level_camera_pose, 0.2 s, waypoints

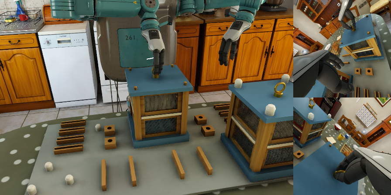R 30 317 790, -1 100 0, 15 0 -99, 9, tips 15 33 125, 21 53 126, 4 61 126. L 296 305 848, 0 100 0, 65 0 76, 60, tips 15 -9 125, 21 -84 126, 4 -84 125. Base. Camera 591, -1 48 88, 100 3 0
R508579447499600500515500401009t500500500i500500500m500500500 L574576462500600500565500576060t500500500i500500500m500500500 B500500500

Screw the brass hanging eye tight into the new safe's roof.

R508579447499600500493500400000t501509498i499498498m500497499 L574576462500600500565500576061
